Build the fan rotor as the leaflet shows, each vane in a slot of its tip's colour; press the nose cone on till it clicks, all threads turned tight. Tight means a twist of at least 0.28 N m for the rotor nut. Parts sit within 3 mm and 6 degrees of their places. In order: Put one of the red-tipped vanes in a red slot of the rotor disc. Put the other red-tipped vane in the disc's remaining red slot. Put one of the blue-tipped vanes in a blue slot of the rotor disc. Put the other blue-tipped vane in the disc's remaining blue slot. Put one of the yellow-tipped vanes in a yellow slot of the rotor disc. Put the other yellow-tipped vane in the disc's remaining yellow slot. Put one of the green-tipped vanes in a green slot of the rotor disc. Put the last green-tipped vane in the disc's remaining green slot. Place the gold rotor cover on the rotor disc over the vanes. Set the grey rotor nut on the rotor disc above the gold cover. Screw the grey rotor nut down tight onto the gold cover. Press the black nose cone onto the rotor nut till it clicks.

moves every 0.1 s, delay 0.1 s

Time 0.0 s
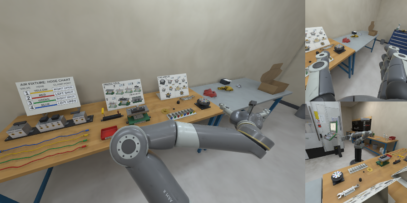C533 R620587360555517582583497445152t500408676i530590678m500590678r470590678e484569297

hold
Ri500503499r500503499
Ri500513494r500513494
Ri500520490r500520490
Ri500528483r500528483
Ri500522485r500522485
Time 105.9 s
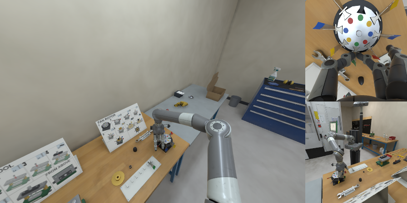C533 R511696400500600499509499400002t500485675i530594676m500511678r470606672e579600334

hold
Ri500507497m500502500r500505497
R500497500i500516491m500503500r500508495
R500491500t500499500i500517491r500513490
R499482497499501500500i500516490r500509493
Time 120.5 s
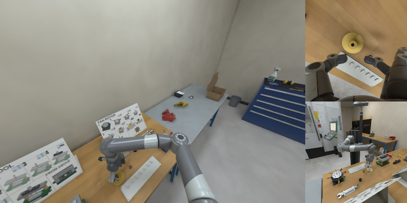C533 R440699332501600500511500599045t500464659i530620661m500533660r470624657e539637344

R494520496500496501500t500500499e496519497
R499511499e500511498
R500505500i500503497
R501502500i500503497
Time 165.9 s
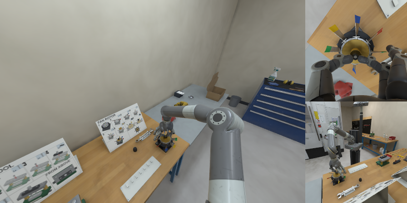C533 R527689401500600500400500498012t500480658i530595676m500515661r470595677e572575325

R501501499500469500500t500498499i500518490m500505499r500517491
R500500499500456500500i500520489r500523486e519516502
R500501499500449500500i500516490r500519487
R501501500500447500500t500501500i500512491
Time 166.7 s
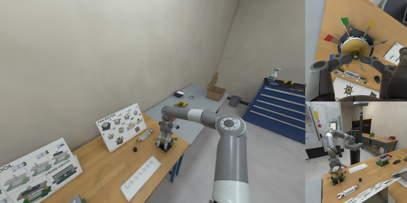C533 R528689400500600500475500403020t500477658i530622659m500521660r470622659e586588327

R500500500500446500500i500501499e514526503
R500500500500446500500
R501501501500447500500e511526502
R500501501500447500500
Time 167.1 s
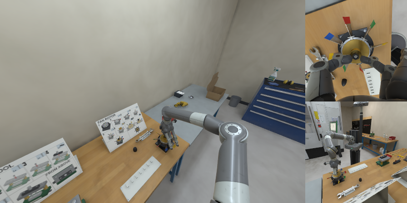C533 R528689400500600500555500417020t500477658i530624657m500521660r470624657e592600328

R500500500500447500500e508527502
R501500500500447500500
R501501501500446500500e505528502
R500500501500446500500
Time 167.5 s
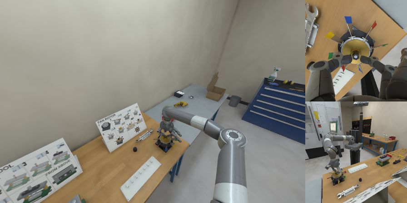C533 R529689401500600500599500485020t500477658i530624657m500521660r470624657e596611329

R499500501500447500500e500526503
R499500500500447500500
R499501500500447500500e499526502
R499500500500446500500e497528502
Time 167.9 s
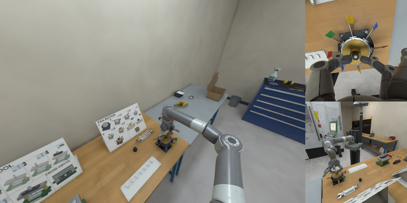C533 R528689401500600500577500563020t500477658i530624657m500521660r470624657e597623330

R499501500500446500500
R499501500500447500500e496523501
R499500500500449499500e494525501
R499500500500453499500
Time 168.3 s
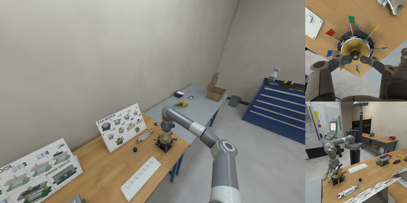C533 R528690401499600500505500600020t500477658i530624657m500521660r470624657e595635330

R499500500500464500500
R500501499500477500500e497511500
R501500500500490499500
R500500500500498499500
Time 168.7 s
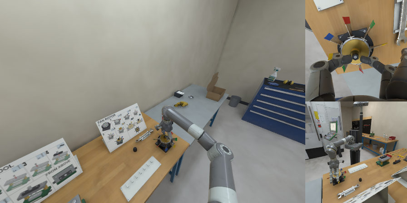C533 R528690401500600500450500587020t500477658i530624657m500521660r470624657e593642330

hold
hold
Rt500504500m500496500
Rt500505500m500495500
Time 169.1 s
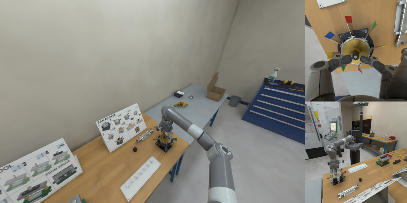C533 R528690401501600500449501586020t500477658i530624657m500521660r470624657e593642331

Rm500495500
Rt500499500m500495500
Rm500495500
Rm500495500
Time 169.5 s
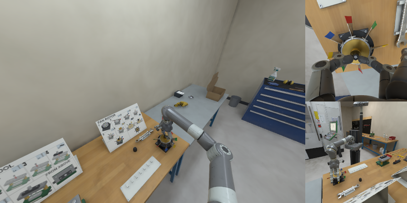C533 R528690401501600500449501586012t500480658i530624657m500515660r470624657e593642331

Rt500502499i500499501m500498498r500499501
Rt500504498i500497503m500495496r500495504
Rt500506497i500494505m500492494r500493506
Rt500506497i500492506m500491495r500492506
R500500500500501500500t500507497i500492506m500490495r500492506
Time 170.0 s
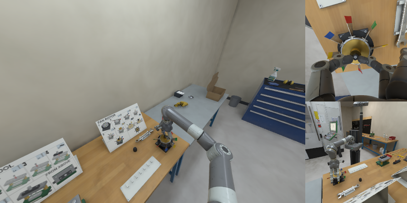C533 R528690401501600500449501586011t500480658i530622659m500515660r470621660e593642331

R500500500500507501500i500492506r500492506
R500500500501517501500i500492505r500492505
R500500500501531500500i500492505r500492505e505488499
R500500500500544500500i500492505r500492505e504483500
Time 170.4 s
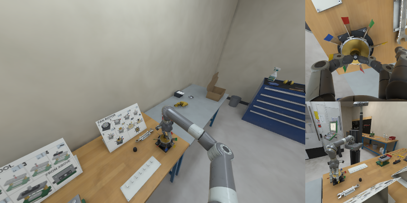C533 R528690401500600500456500590011t500480658i530613665m500515660r470612666e594640330

R500500500500551500500i500493504r500492505
R500500500500553500500i500493504r500492504e504477499
R500500500500553500500i500493504r500491504
R500501500500553500500
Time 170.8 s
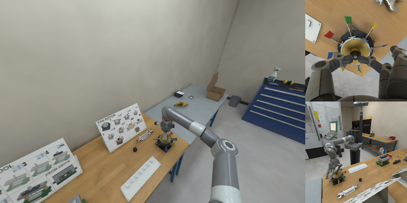C533 R528690401500600500533500594011t500480658i530603671m500515661r470601673e596632330

R500501499500554500500i500495503r500496502e502476498
R500500499500554500500i500495503
R499500499500554500500e499476498
R499500499500554500500
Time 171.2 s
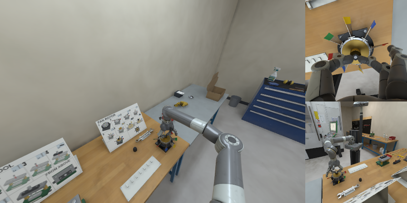C533 R528689401500600500592500538011t500480658i530597675m500515660r470595676e596618329

R500500499500553500500e496474498
R500500499500553500500e496475497
R500500499500554500500e494476498
R499500499500554500500
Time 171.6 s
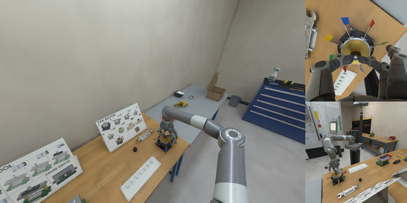C533 R528690401500600500590500457011t500481658i530594677m500515661r470595676e595607329

R499500499500553500500e490475498
R499500499500553500500
R499500500500554500500e487476498
R499500500500554499500
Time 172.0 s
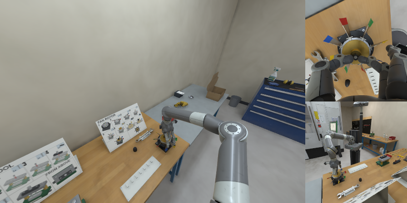C533 R528690401500600500529500404011t500481658i530594677m500515661r470595676e590596327

R499500500500554500500e484478499
R499500500500553500500
R499500500500553500500e482480498
R499500500500553500500
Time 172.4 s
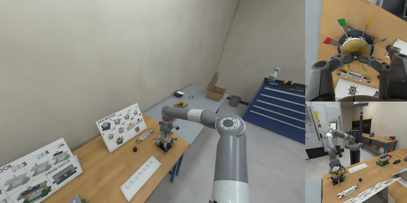C533 R528690401500600500457500410011t500481658i530594677m500515661r470595676e583585327

R499500501500552500500
R499500501500548500500e483486499
R499500501500536500500
R500500501500522500500
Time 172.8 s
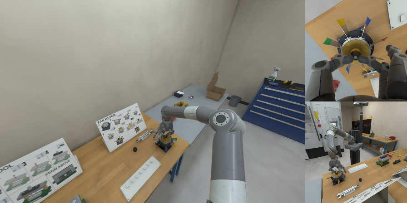C533 R528690401500600500403500478011t500480658i530594677m500515661r470595676e575577326

R500500500500510500500
hold
hold
Rt500505497m500492496
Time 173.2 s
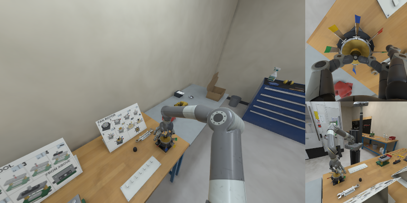C533 R528690401500600500400500499011t500480658i530594677m500515661r470595676e573575325

R500499500t500502499m500497499
Rt500499500m500501500
R500498500500499500500t500498500m500502500
R500499500500493500500t500496500m500504500
R500500500500484500500t500495500m500505500
R500501500500470500500t500498500i500515492m500504500r500514493
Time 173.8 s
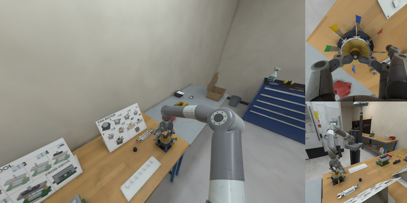C533 R528689401500600500400500494014t500479658i530594677m500517661r470595676e573576325

R500501499500457500500i500517491r500517491e517515503
R501501499500451500500i500517490r500520488
R501500499500449500500t500501500i500515489r500517488
R500500500500448500500i500513490r500513490e518522503
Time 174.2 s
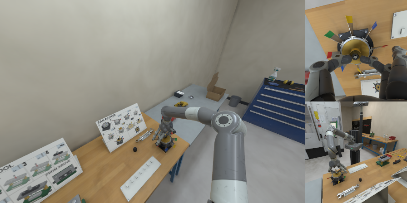C533 R528690401500600500421500439020t500477658i530610668m500520661r470611668e580582326

R500500500500448500500i500510492
R501501500500448500500i500506495m500500499r500504497
R501501500500448500500r500502498e516524502
R501500500500448500500
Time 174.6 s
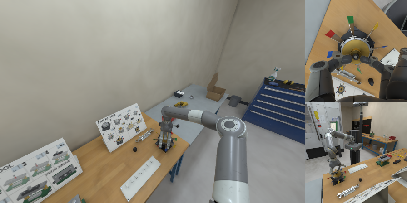C533 R528690400500600500491500400020t500477658i530623658m500520660r470624658e587591327

R501500500500448500500i500501499e513525502
R500500500500448500500r500504496
R500501500500449500500r500505496e510525501
R500501501500449500500
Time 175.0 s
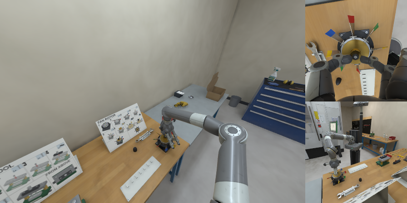C533 R528690401500600500566500425020t500477658i530624657m500520660r470620661e593602328

R500501501500448500500e507528502
R500500500500448500500r500501499
R501500500500448500500e505527501
R500500501500448500500
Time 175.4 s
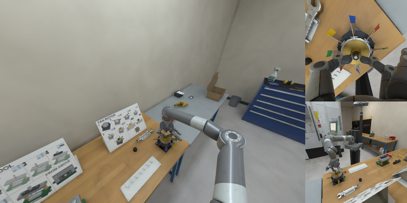C533 R528690401500600500600500496020t500477658i530625657m500520660r470625657e596614329

R499501501500449500500e501524501
R499500500500449500500
R500500500500448500500
R499500500500448500500
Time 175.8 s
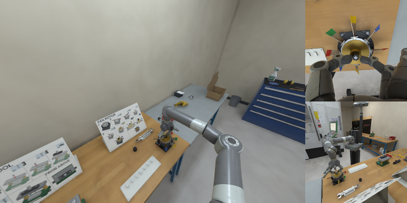C533 R528689401500600500572500569020t500477658i530625657m500520660r470625657e597623330

R499501500500448500500e495531502
R499500500500448500500
R500501500500449500500e494526501
R499501499500449500500
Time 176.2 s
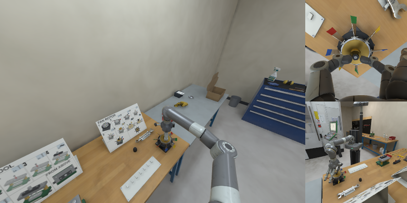C533 R528691401500600500499500600020t500477658i530625657m500520660r470625657e595636330

R499500500500448499500e492522501
R499499500500448499500e490522501
R499501499500449500500
R499501499500450500500e490521500
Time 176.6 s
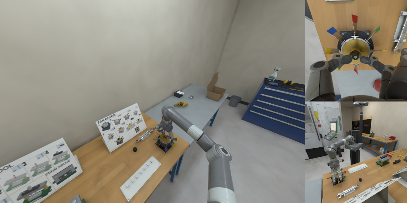C533 R528690401500600500427500568020t500477658i530625657m500520660r470625657e592646330

R500500499500454499500
R499500500501466499500
R500500500500478499500e494509500
R500500500500490499500
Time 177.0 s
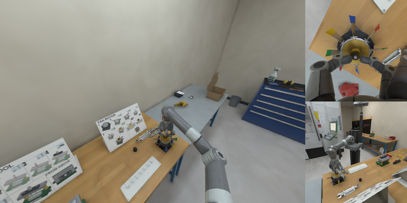C533 R528690401499600500400499508020t500477658i530625657m500520660r470625657e589654330

R500501500500498500500
R500500500500500500500
hold
Rt500504500m500496500
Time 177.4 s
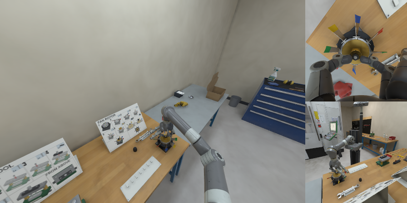C533 R528690401500600500400500498020t500477658i530625657m500520660r470625657e587656330

Rt500505500m500495500
Rt500505500
Rt500499500m500495500
Rm500495500
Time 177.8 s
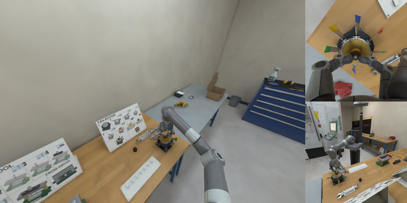C533 R528690401500600500400500498012t500480658i530625657m500516660r470625657e587655330

Rt500500499m500499500
Rt500509495i500497503m500488493r500497502
Rt500517490i500493506m500477483r500494505
R500500500500501500500t500523485i500493506m500468474r500493506
